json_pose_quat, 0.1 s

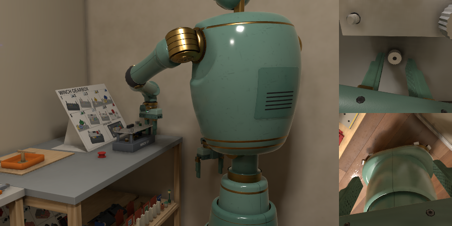R 282 -39 683, 0 0 -100, 0 -100 0, 110. L 564 119 836, 0 0 -100, 91 42 0, 34. Base. Camera -1004 871 1202, 87 -47 -15, -48 -88 0
{"right": {"position": [0.282, -0.039, 0.683], "rotation": [0.000, 1.000, 0.000, 0.000], "gripper": 0.110}, "left": {"position": [0.564, 0.119, 0.836], "rotation": [0.000, -0.537, -0.844, 0.001], "gripper": 0.034}, "base": [0.000, 0.000, 0.000]}

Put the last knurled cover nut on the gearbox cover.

{"left": {"position": [0.563, 0.119, 0.820], "rotation": [0.001, -0.538, -0.843, 0.001]}}
